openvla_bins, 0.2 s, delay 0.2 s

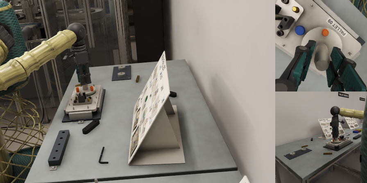R -257 -59 1512, 9 90 42, -40 -35 84, 33. Base. Camera 672, -8 -90 -42

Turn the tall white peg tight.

128 128 128 135 199 161 0 128 128 128
